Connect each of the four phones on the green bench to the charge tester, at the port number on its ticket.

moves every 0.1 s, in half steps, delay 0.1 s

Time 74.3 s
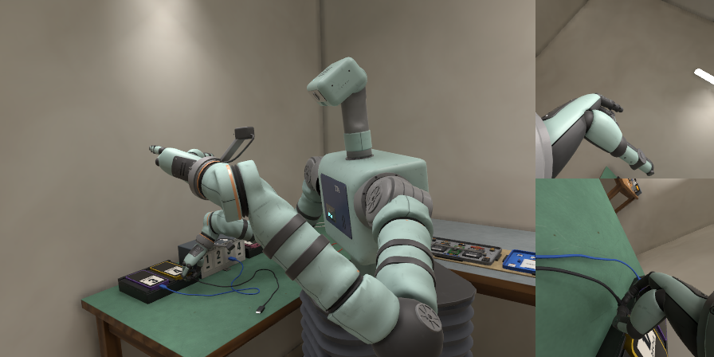C510 R430629564477596516437498422000t515530590i515547592m506538552e518609599 L461514430488495599597521513060t513511603i513411604m505463563e542570374

R503498500
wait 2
R499496502
R499496502498500499500
R498496503
R495498506
hold
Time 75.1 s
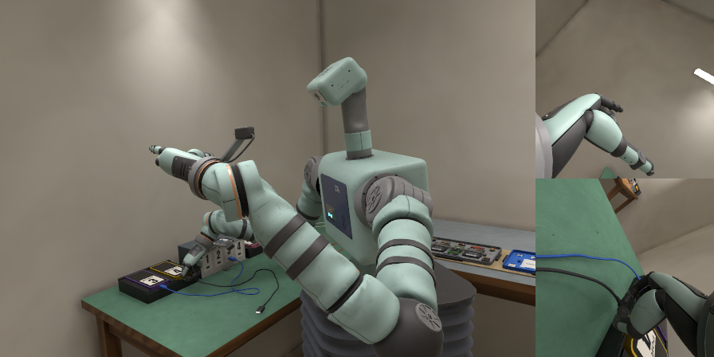C510 R430629564478596515437498422000t515530590i515547592m506538552e518609600 L461514430488495599597521513060t513511603i513411604m505463563e542570374

R499496504
hold
hold
hold
R499498502500498500500t501509496i502491494
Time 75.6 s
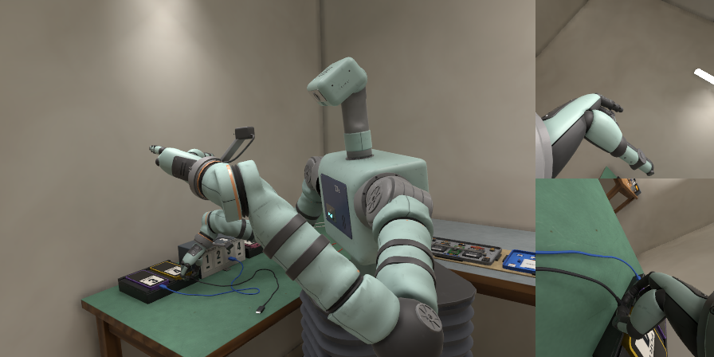C510 R429629565478596515437498422000t515530590i515547592m506538552e517608600 L461514430488495599597521513060t513511603i513411604m505463563e542570374

R498498503t501510495i502490493
R496498505501496498500t501511495i502489493
R495498506504494498500
R494496505504492498500t501512494i500488493
R493496507502492497500t502515492i501487491
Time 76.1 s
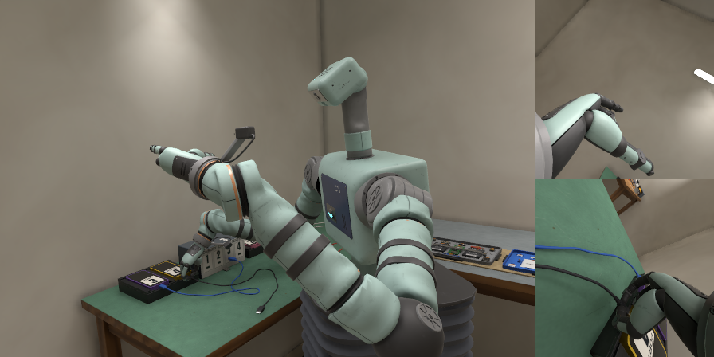C510 R428629566479596516440500420000t515529591i518546591m506538552e516607601 L461514430488495599597521513060t513511603i513411604m505463563e542570374

R491498509502492497500t502517490i502485489
R493500507t502519488i503483487
R495498506501496498500t502521486i505482485
R498498506t501523485i505480484
hold
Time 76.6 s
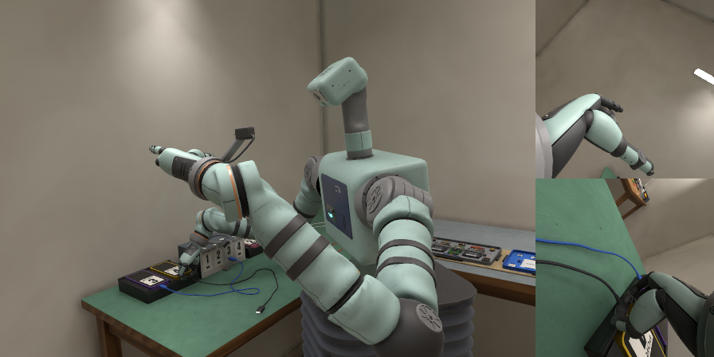C510 R427629566480596517445503416000t517529591i516546591m506538552e513605602 L461514430488495599597521513060t513511603i513411604m505463563e542570374

Rt501523484
Ri505480483
hold
Rt500518489i504484488
Rt500507497i501494497
Rt500499500i500501500
R500498503t500498500
R502498501t500497500i500502500
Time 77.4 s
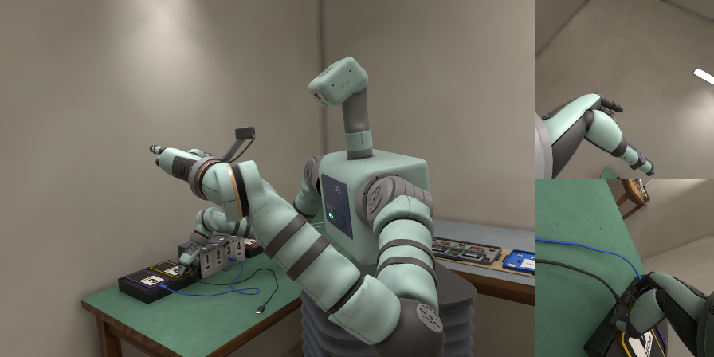C510 R427629567480596517445503416000t518529591i515547592m506538552e513605602 L461514430488495599597521513060t513511603i513411604m505463563e542570374

Rt500497500i500502500
R507498497502500501500t500496500i500504500
R517500487502506504500t499498500i499505500m500500501e517516487
R524502480503512510500t497505499i500497500m499499510
R518500486503516512500
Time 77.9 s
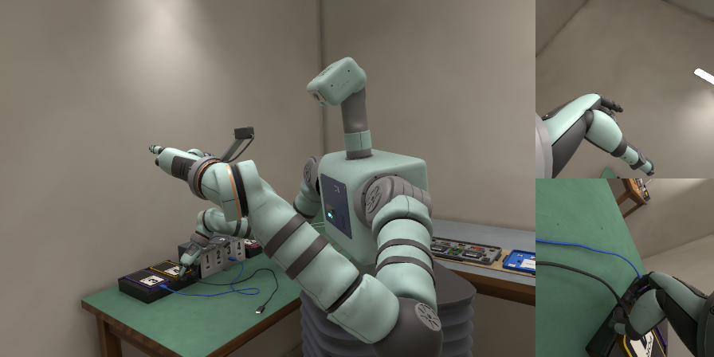C510 R428630566479596518443503418007t517525591i515551592m506538553e514607601 L461514431488495599597521513060t513511603i513411604m505463563e542570374

R506498495503514510500t498506499
R500498500501508506500t500504500i501495500
Rt500498500i501495500m500500501
R500498503t500498500i500499500
Rt501507497i501493496m500500499
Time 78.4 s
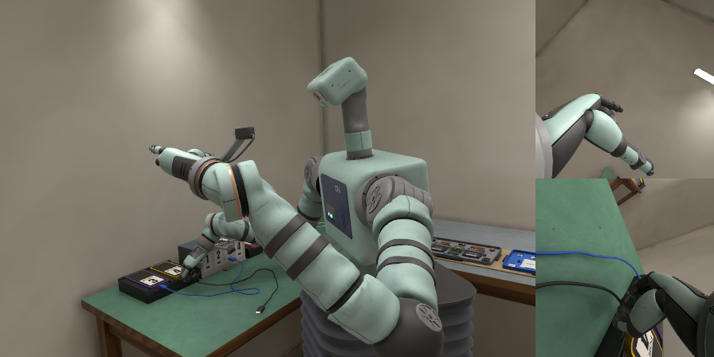C510 R430630564474594522436500423000t515530591i516546592m505537562e519610598 L461514430488495599597521513060t513511603i513411604m505463563e542570374

R499496504t501515492i502488491m500500497
R500496507t502518489i503484488
R497496508m500500497
R493498510m500500497
R492498511t502516491i503485490
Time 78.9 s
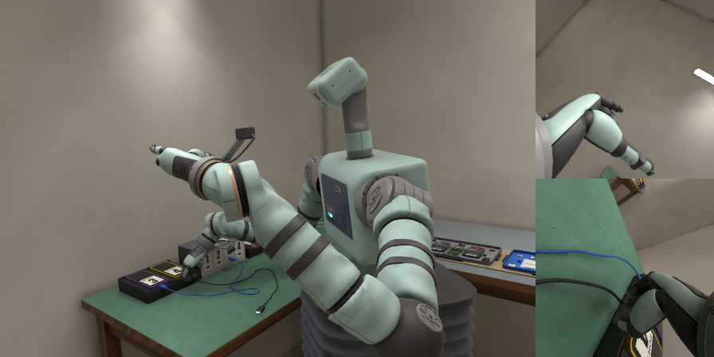C510 R430630564474594522436500423000t515532589i516544591m505537559e519610598 L461514430488495599597521513060t513511603i513411604m505463563e542570374

R489498515m500500497
R487500515
R489500515
R489498515m500500498
R488500516
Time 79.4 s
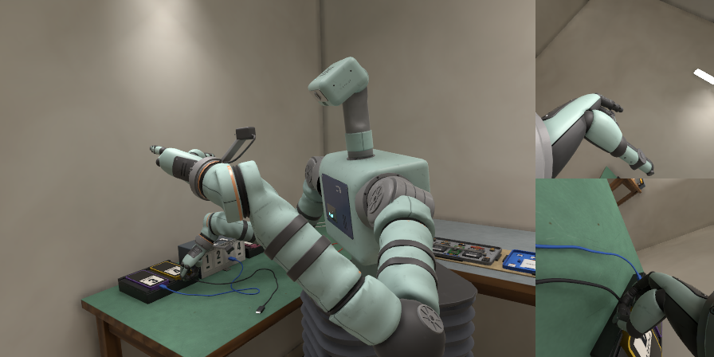C510 R429630565474594522436500423000t516532589i516544591m505537556e518609599 L462514430488495599597521513060t513511603i513411604m505463563e542570374

hold
Rm500501498
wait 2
R492500511t501514492i503487491
R497498508t500511495i502490494
R500498503t500509496i501492495
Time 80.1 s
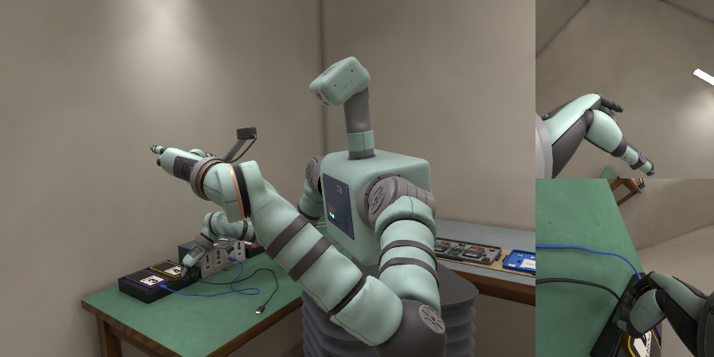C510 R429630565474594522436500423000t516532589i516544591m505538552e518609599 L462514430488495599597521513060t513511603i513411604m505463563e542570374

R503498500t500507498i501493497
R504498498t500506498i501494497
R505498496t500505498i500495497
Rt500505498i500495497
Rt500504498
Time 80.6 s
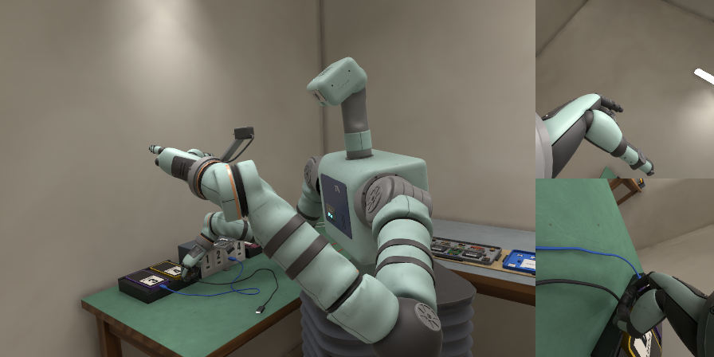C510 R429630565474594522436500423000t515531590i517545592m505538552e518609599 L461514431488495599597521513060t513511603i513411604m505463563e542570374

Ri500496498
Rm500500501
Rt501504499
R502496501t500502499i500498498m500500502
R500496503t500499500i500502500m500499506
Rt500498500i499505500m500499508
R503492500t500498500i499505500m500500504
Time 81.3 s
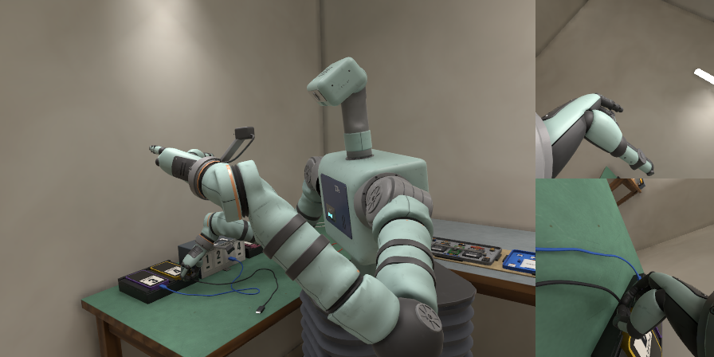C510 R429630565474594522436500423000t515530590i516547592m505537556e518609599 L461514430488495599597521513060t513511603i513411604m505463563e542570374

R507476497t500498500m500500502
R512458494500498500500t500498500i500502500m500500502
R526444484500484500500t499493500i499507499e489486515
R542438473500468500500t499491500i499509499m500500502e490480525
R552452466500456500500e498478530
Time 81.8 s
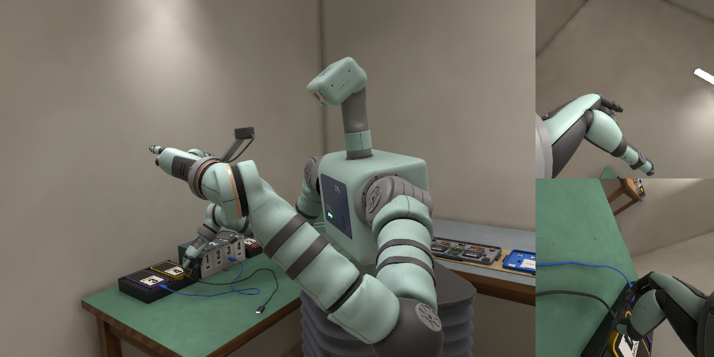C510 R433620562472594520442500418008t514525590i515554591m505536561e517607601 L461514430488495599597521513060t513511603i513411604m505463563e542570374

R559470463500448500500m500500501e505480528
R557482465498446499500e506484522
R556490467498446499500e503488517
R553494467498446499500e499488514
R551496467498448499500e495488511
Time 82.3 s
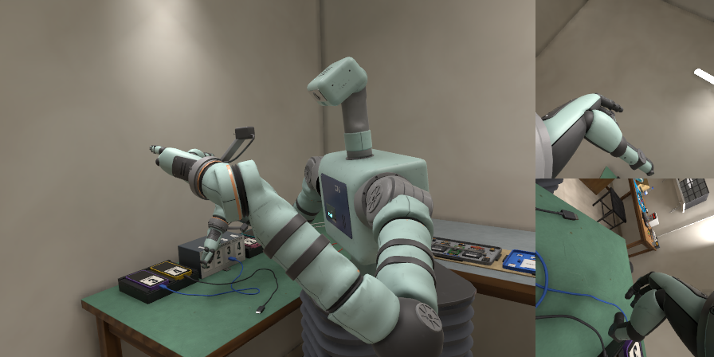C510 R448614551466594505487501401016t514520590i514560591m505536562e518603608 L461514430488495599597521513060t513511603i513411604m505463563e542570374

R549496469500448500500e491488509
R549496469500446500500e485488507
R549498469500446497500e480488503
R549500469500446497500e478490499
R548500471498446499500e478492496
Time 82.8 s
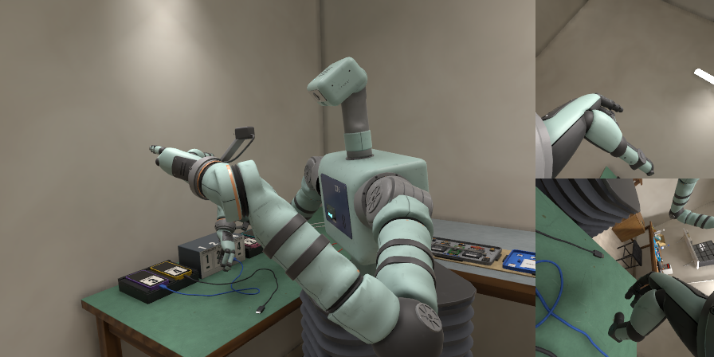C510 R461614542468594488536501407016t514520590i514560591m505536562e516600610 L461514430488495599597521513060t513511603i513411604m505463563e542570374

R548502468498446499500
R549504466498448499500
R552504466500448500500
R555508465500448500500
R556512464498448499500e473506473
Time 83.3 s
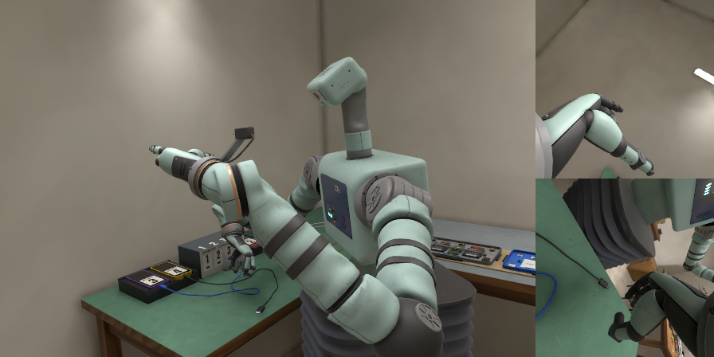C510 R475615532477594474577501436016t514520590i514560591m505536562e509597609 L461514430488495599597521513060t513511603i513411604m505463563e542570374

R556520464498450499500e477514466
R552528466500456500500e483516466
R538530475500472500500e495520472
R523530485501486498500e508520481
R512524494
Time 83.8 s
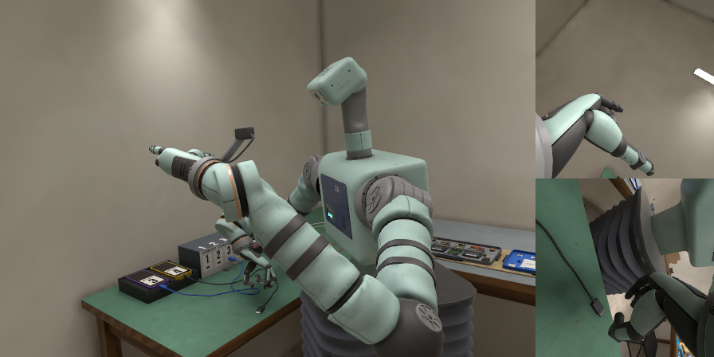C510 R487623523489594468595501468016t514520590i514560591m505536562e505601601 L461514430488495599597521513060t513511603i513411604m505463563e542570374

R506514499
R503506502
hold
hold
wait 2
R499516502497502493500
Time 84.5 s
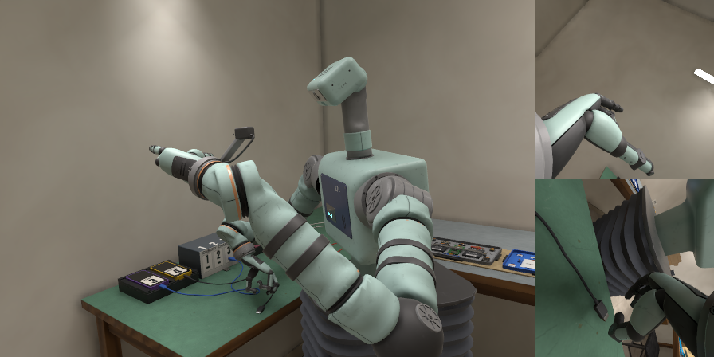C510 R488626522490594468595500469016t514520590i514560591m505536562e507603600 L461514430488495599597521513060t513511603i513411604m505463563e542570374

R499536502495502486500
R500542503493502485500
R500538503495502489500
R502530501
R502520501t501502500i500498500
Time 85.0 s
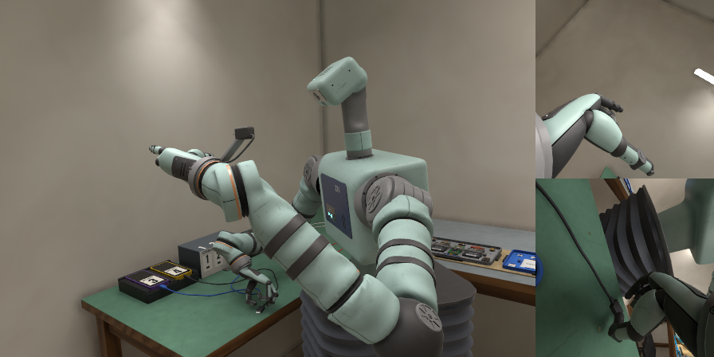C510 R488636523499593464594489468016t514520590i514560591m505536562e511607598 L461514430488495599597521513060t513511603i513411604m505463563e542570374

R502508501t501505500i500496500
R502502501
Ri501496500
Ri501496501
Ri501496501
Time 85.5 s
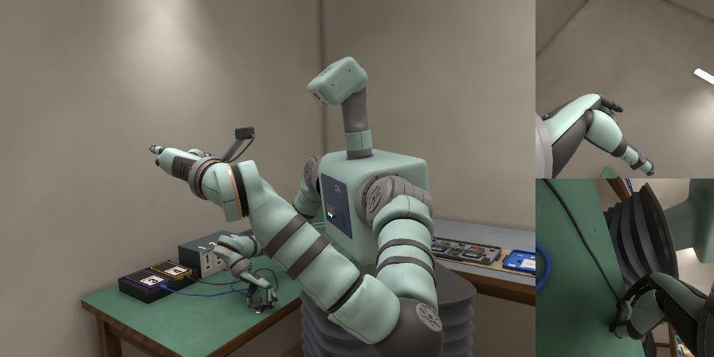C510 R488638523498593464594489468009t514524590i515555591m505536562e512608597 L461514430488495599597521513060t513511603i513411604m505463563e542570374

Rt501502500i500495500
Rt501503501i500495500
Rt501499500i500499499
Rt501502499i501496498m500500499
Rt501506497i501493496m500500497
R500496503t502511496i502490494
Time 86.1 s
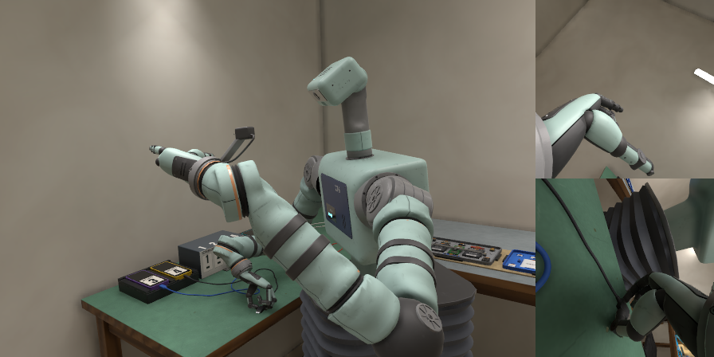C510 R488638522498593464594489468007t514524590i515551592m505536562e512608597 L461514430488495599597521513060t513511603i513411604m505463563e542570374

R496480509500504500500t502515493i503486492m500500497e498496506
R490462520500510500500t502513494i503488493m500500497e496486519
R479452546501524498500t501510496i502490496e507476542
R465452569503540500500t501508496i500492496m500500497
R461462578502548501500t501510495i496491495
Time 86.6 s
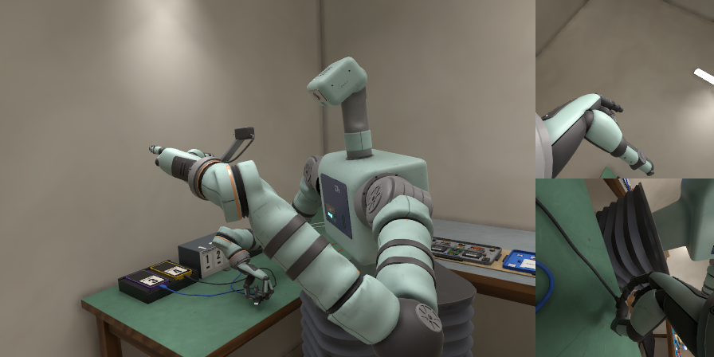C510 R485631528495594465591489459005t514525590i521550591m505537558e513605602 L461514430488495599597521513060t513511603i513411604m505463563e542570374

R460472582503552502500t502512495i500489494m500500497
R461478578504554501500t502513494i502487493e552484537
R465482573504554501500t502515492i502486491m500500498e553492526
R467486570504552501500t503517491i502485490m500501498
R468488568503552502500
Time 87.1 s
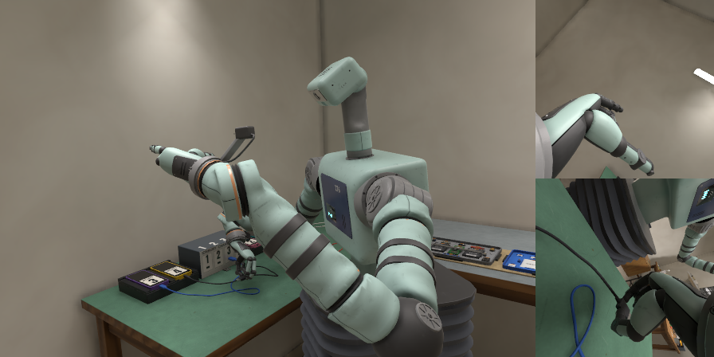C510 R474624549480595475561492421006t514525590i516550592m505537554e526599615 L461514431488495599597521513060t513511603i513411604m505463563e542570374

R469490567503554502500t503518491i502483490
R471492568504554501500e543502506
R471492568504554501500e539504501
R471492568504554501500e534502500
R474492570506554502500e534502497
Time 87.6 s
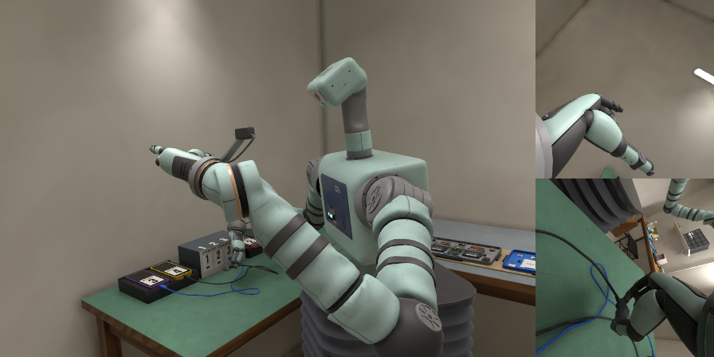C510 R465622569470595491514495401006t515525591i515550592m505538553e538598618 L461514431488495599597521513060t513511603i513411604m505463563e542570374

R479492574505552504500e532504496
R485492578503552502500e535504496
R497494579504554501500e541504495
R529496573506554502500e565504488
R561500559504552501500e591506477
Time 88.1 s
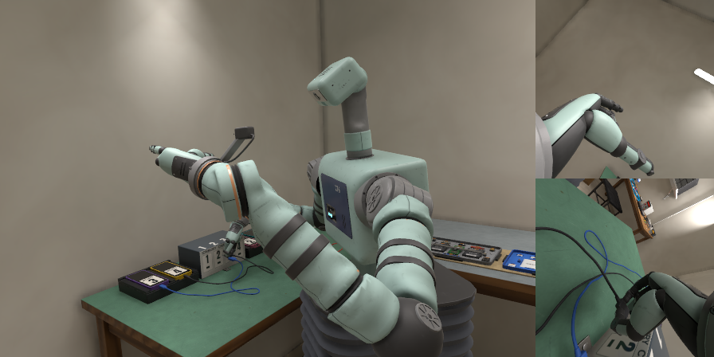C510 R460620590469595510464498407006t515525591i515550592m505538552e548598617 L461514431488495599597521513060t513511603i513411604m505463563e542570374

R574508538503540502500e596508463
R570516523503528502500e583510456
R536522519503516500500e542510469
R502526521e502510487
R487520518t501517490i503485491
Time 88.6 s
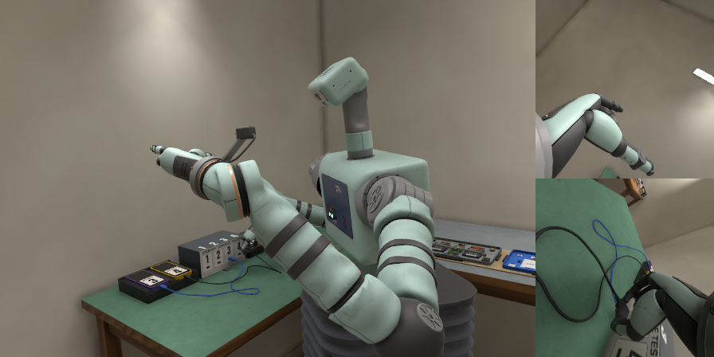C510 R475623601474594523435500424006t515525591i515550592m505538552e569600609 L462514430488495599597521513060t513511603i513411604m505463563e542570374

R489510512t500512493i502489494
R495502506t500509495i501492496
hold
Ri502492496
hold
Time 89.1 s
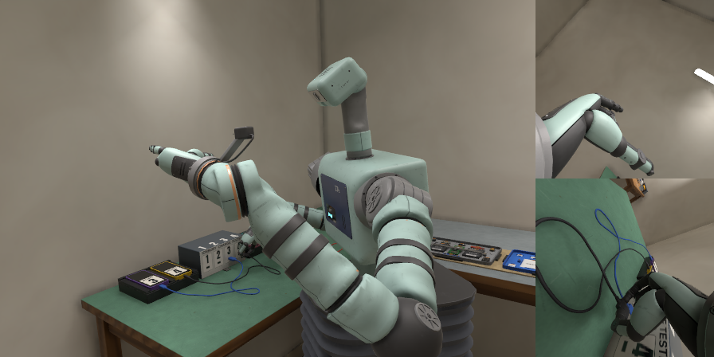C510 R473627604474594523435501424006t514525591i515550592m505538552e567601608 L461514431488495599597521513060t513511603i513411604m505463563e542570374

hold
hold
hold
hold
R504502515497500500500
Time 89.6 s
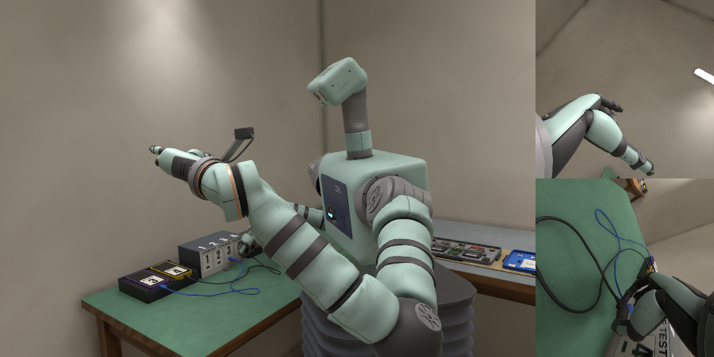C510 R473627604474594523435501424006t514525590i516550593m505538552e567601608 L461514431488495599597521513060t513511603i513411604m505463563e542570374

R505510528496500502500
R501512533495502504500
R497510535
R493506530499500502500
R490502520
